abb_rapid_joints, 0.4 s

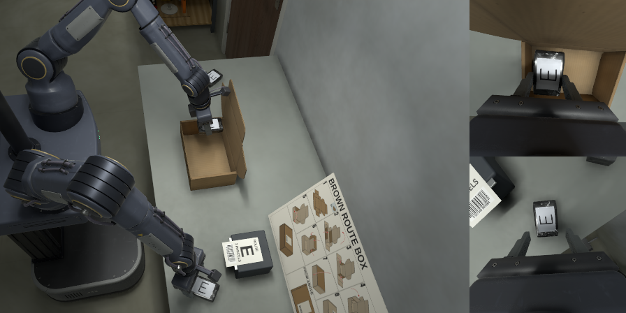R joints 26 37 -14 106 -28 15 23, 417 -451 68, 18 -11 -98, -55 -84 0, 72. L joints -16 52 1 91 -41 37 48, 543 60 128, 21 0 -98, -1 -100 0, 57. Torso joints 593. Base. Camera 341 -722 1177, 21 51 -84, 97 -22 12
T_ROB_R: MoveAbsJ [25.7,37.2,-13.5,106.4,-28.5,14.7,22.9], vmax, fine, tool0;
T_ROB_R: g_MoveTo 71.8;
T_ROB_L: MoveAbsJ [-16.1,52.5,1.3,91.2,-41.2,36.8,47.8], vmax, fine, tool0;
T_ROB_L: g_MoveTo 56.6;
Set_torso [593.1];
Set_base [0.0,0.0,0.0];

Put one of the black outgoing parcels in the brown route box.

T_ROB_R: MoveAbsJ [25.8,37.3,-13.4,106.3,-28.4,14.8,22.9], vmax, fine, tool0;
T_ROB_L: MoveAbsJ [-15.6,57.3,-0.5,89.8,-42.4,33.0,48.8], vmax, fine, tool0;
T_ROB_L: g_MoveTo 53.1;
Set_base [0.0,0.1,0.0];
